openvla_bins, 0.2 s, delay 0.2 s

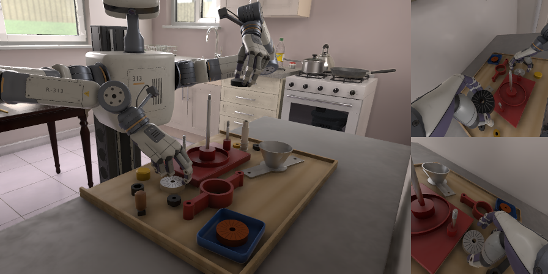R -83 89 714, 10 84 54, 86 20 -47, 70, tips 15 4 124, 24 89 125, 6 90 125, -10 41 66, -22 39 59. L 110 -172 871, -28 93 24, -33 -33 88, 52, tips 15 -13 124, 24 -81 126, 6 -80 125, -10 -43 56, -22 -42 51. Base. Camera 1210, 3 -94 -34

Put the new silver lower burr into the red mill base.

128 134 131 126 127 129 186 128 128 128 128 128 128 128 128 128 128 128 128 128 128 128 128 128 128 128 128 128 95 130 107 118 127 138 125 128 138 124 128 128 128 128 128 128 128 128 128
